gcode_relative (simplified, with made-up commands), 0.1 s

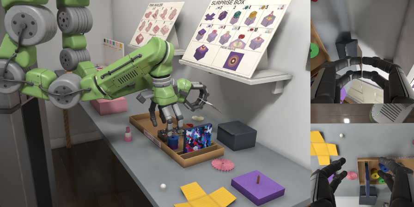R 475 -162 165, 12 6 -99, -50 86 -1, 78, tips 19 -47 147, 18 47 146, -18 47 146, -18 -47 147. L 630 29 196, 87 25 -42, 41 12 91, 0, tips 19 5 128, 18 -8 128, -18 -6 131, -18 6 130. Base. Camera 455 -991 533, -2 94 -33, 100 2 1

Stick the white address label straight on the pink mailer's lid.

T1 G91 G1 X0.0 Y0.0 Z0.0 A0.0 B0.0 C0.0 S77.4
T2 G91 G1 X-0.3 Y0.0 Z0.2
